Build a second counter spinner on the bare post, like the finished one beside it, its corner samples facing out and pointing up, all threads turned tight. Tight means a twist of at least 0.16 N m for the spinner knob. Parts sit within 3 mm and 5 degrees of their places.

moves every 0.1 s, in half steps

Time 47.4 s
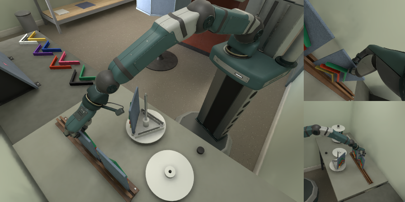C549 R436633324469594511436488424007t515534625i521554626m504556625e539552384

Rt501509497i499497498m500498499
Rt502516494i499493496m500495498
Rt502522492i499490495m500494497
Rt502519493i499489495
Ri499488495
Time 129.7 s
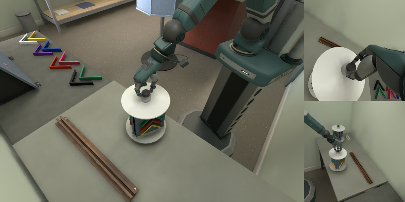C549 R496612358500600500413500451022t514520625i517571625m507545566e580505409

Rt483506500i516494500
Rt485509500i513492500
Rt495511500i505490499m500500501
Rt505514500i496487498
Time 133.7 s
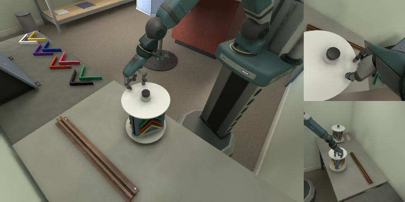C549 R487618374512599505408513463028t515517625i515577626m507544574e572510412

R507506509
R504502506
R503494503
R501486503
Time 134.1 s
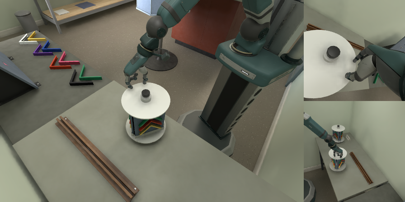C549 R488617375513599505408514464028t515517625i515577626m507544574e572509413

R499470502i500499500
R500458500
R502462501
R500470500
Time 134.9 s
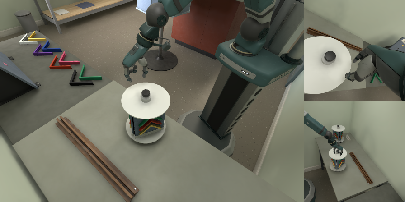C549 R488608375513599505408514464028t515517625i515576626m507544574e576506414

R536490498497496507500t500487500i500513500
R557482498495496511500
R575478497494494513500
R584476497494492515500
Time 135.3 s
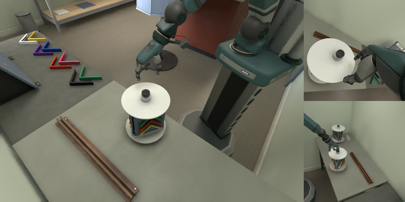C549 R501604375503600502409504460046t515505625i515589626m507544574e588500418

R587474496493492517500
R587474496493490517500
R587476496492490514500
R585478495492490514500
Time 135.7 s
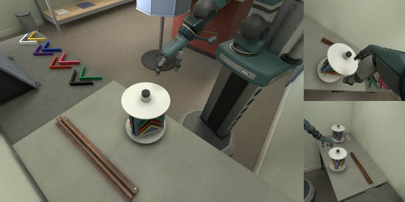C549 R520598374491599495412489453047t515504625i515589626m507544574e607494425

R579478494492490514500
R561482496493492510500
R539490495496494505500
R519496495
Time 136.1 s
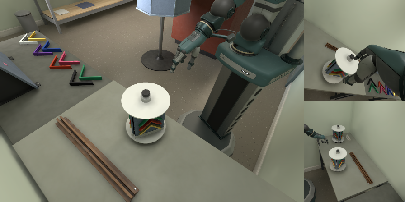C549 R531595374484598490416481449047t515504625i515589626m507544574e620493432

hold
R501500498500500500500
hold
hold
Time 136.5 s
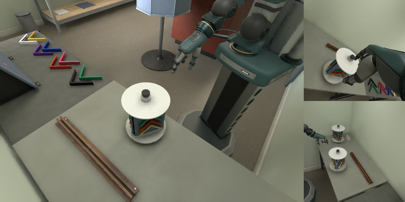C549 R531595373484598490416481449047t515504625i515589626m507544574e621493432

hold
hold
hold
hold
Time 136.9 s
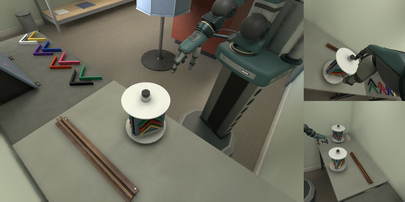C549 R531595373484598490416481449047t515504625i515589626m507544574e621493432

done
